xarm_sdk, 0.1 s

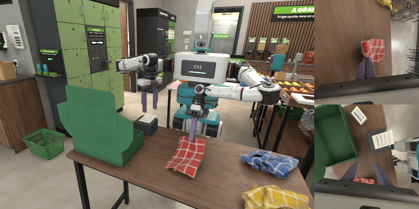R 428 -178 202, 0 0 -100, -91 41 0, 60. L 434 61 83, 54 1 -84, 84 2 54, 4. Base. Camera 1186 205 558, -85 -38 -36, -42 91 2
right.set_servo_cartesian([428.2, -178.4, 202.1, -179.9, -0.1, -114.0])
right.set_gripper_position(401)
left.set_servo_cartesian([433.8, 61.2, 83.0, 147.2, 0.2, 90.9])
left.set_gripper_position(24)
base.move(0.0, 0.0, 0.0)

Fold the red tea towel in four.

right.set_servo_cartesian([428.2, -178.6, 202.1, -179.9, -0.1, -114.0])
left.set_servo_cartesian([419.0, 60.6, 72.9, 145.7, 0.1, 90.9])
left.set_gripper_position(0)
base.move(-0.2, 0.0, 0.0)
